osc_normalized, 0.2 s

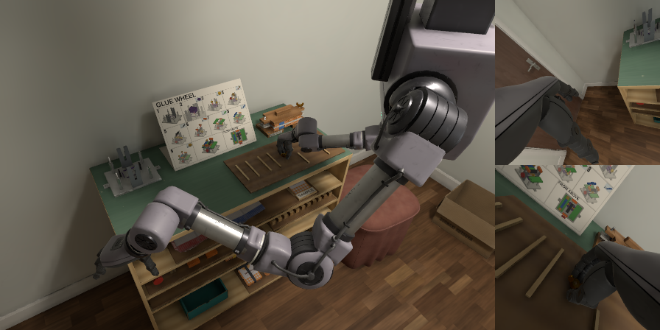R 354 -383 23, 0 1 -100, 74 -67 -1, 23, tips 15 25 125, 22 63 125, 5 62 125, -12 61 122, -31 63 109. L 592 425 257, 0 0 -100, -100 0 0, 96, tips 15 12 123, 26 -105 124, 5 -106 125, -16 -106 122, -40 -102 103. Base. Camera 216 776 954, 19 -73 -65, -96 -26 1

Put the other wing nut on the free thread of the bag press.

[0.000, 0.000, 0.000, 0.000, 0.000, 0.000, 0.92, -0.001, 0.006, 0.000, -0.001, -0.019, 0.000, 0.000, -0.017, 0.000, 0.002, -0.020, 0.000, 0.004, -0.016, 0.000, 0.000, 0.000, 0.000, 0.000, 0.000, 0.000, -1.00, 0.000, 0.000, 0.000, 0.000, 0.000, 0.000, 0.000, 0.000, 0.000, 0.000, 0.000, 0.000, 0.000, 0.000, 0.000, 0.000, 0.000, 0.000]
